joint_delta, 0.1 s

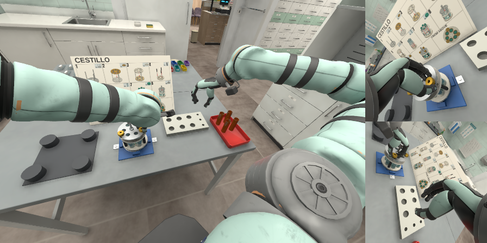R joints 105 122 -92 130 116 -59 26, 397 -371 202, 0 0 -100, 94 34 0, 28, tips 13 19 104, 20 60 105, 5 59 105. L joints 131 9 -108 86 104 -72 129, 467 -150 116, 0 0 -100, -100 -1 0, 20, tips 15 -23 104, 20 -55 105, 6 -55 104. Torso joints 222. Base. Camera 139 -55 497, 52 -47 -71, -60 -80 9

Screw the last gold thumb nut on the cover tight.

R500500500500500500500501t500500500i500500500m500500500 L499500500501498501498497t498500500i500504500m500504501
